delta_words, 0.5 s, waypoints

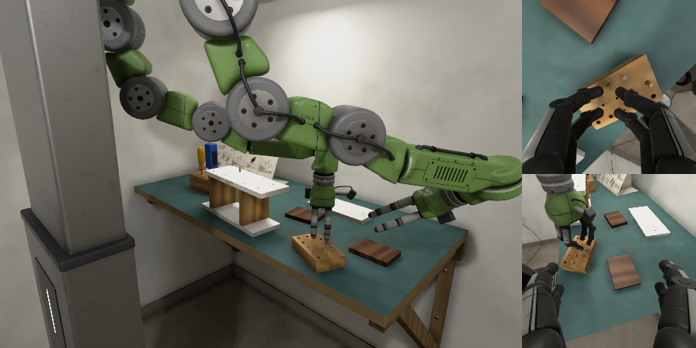R 346 334 781, -41 60 68, 85 0 52, 126, tips 18 -79 144, 18 79 144, -18 79 144, -18 -79 144. L 174 432 880, 0 100 0, -20 0 -98, 16, tips 18 16 147, 18 -16 147, -18 -15 147, -18 16 147. Base. Camera 503, 0 28 96, 100 0 0

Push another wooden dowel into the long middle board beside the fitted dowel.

R right 0 tipaway 0t500500500i500500500m500499501r500500500 L down 19 tipaway 0 open 1t500500500i500500500m500500500r500500500
